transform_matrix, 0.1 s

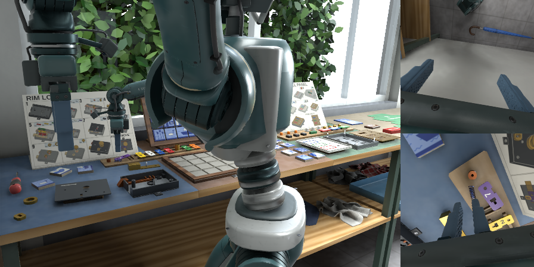R 530 -384 70, 0 0 -100, 46 -89 0, 17. L 252 299 319, -1 -1 -100, -64 77 0, 110. Base. Camera -84 737 452, 24 -94 -25, -97 -25 2
right matrix: 0.888 0.460 0.000 0.530 0.460 -0.888 0.002 -0.384 0.001 -0.002 -1.000 0.070; gripper: 0.017
left matrix: -0.765 -0.644 -0.009 0.252 -0.644 0.765 -0.007 0.299 0.012 0.001 -1.000 0.319; gripper: 0.110
base: 0.000 0.000 0.000

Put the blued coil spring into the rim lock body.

right matrix: 0.894 0.448 0.005 0.536 0.448 -0.894 -0.003 -0.390 0.003 0.005 -1.000 0.052
